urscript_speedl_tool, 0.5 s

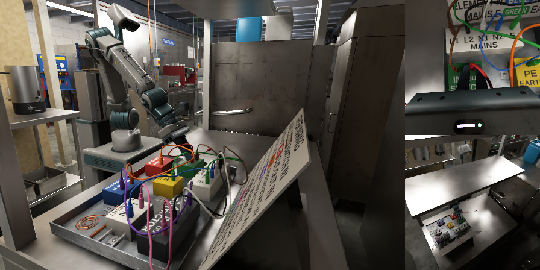R -38 270 684, 54 80 -24, -40 -1 -92, 11. Base. Camera 356, 0 28 96, 100 -1 0

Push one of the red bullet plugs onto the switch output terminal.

speedl(in_tool([-0.008, 0.000, 0.011, 0.00, 0.02, 0.00]), a=5)
rq_move(255)
set_base([0.000, 0.000, 0.000])
